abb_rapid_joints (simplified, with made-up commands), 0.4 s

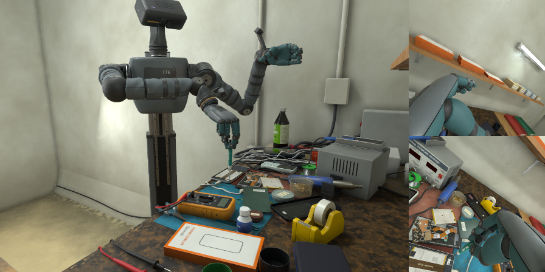R joints 81 -5 -90 94 40 -74 72, 395 197 131, 10 8 -99, 84 53 12, 1, tips 15 39 124, 24 56 126, 5 53 125, -10 43 56, -22 42 51. L joints -27 48 87 132 88 -64 70, 322 387 412, 79 -56 -24, -61 -76 -23, 96, tips 15 12 123, 21 -106 124, 4 -106 125, -13 -107 122, -28 -104 102. Torso joints 688. Camera 1174 -46 342, -96 20 -22, 20 98 -1
T_ROB_R: MoveAbsJ [81.0,-4.5,-90.2,94.3,40.3,-74.1,72.2], v10, fine, tool0;
T_ROB_R: g_MoveTo 0.8;
T_ROB_R: Set_thumb [14.7,38.6,123.7];
T_ROB_R: Set_index [24.0,55.7,126.0];
T_ROB_R: Set_middle [5.4,53.1,124.6];
T_ROB_R: Set_ring [-9.8,43.0,56.1];
T_ROB_R: Set_little [-21.9,42.0,50.7];
T_ROB_L: MoveAbsJ [-27.5,47.9,86.5,131.7,87.6,-63.7,70.4], v10, fine, tool0;
T_ROB_L: g_MoveTo 96.0;
T_ROB_L: Set_thumb [15.0,12.0,123.1];
T_ROB_L: Set_index [21.1,-105.6,124.2];
T_ROB_L: Set_middle [4.0,-106.2,125.3];
T_ROB_L: Set_ring [-12.6,-106.9,121.5];
T_ROB_L: Set_little [-28.1,-104.4,102.2];
Set_torso [687.8];

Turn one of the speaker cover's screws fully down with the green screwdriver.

T_ROB_R: MoveAbsJ [84.4,3.7,-91.9,88.0,70.4,-45.4,22.0], v100, fine, tool0;
T_ROB_R: g_MoveTo 0.0;
T_ROB_R: Set_thumb [15.7,52.1,119.2];
T_ROB_R: Set_index [22.0,46.2,122.5];
T_ROB_R: Set_middle [5.4,47.6,122.1];
T_ROB_R: Set_ring [-9.9,43.2,56.0];
T_ROB_R: Set_little [-21.6,42.0,50.6];
T_ROB_L: MoveAbsJ [-27.4,47.9,86.6,131.5,87.7,-63.8,70.2], v10, fine, tool0;
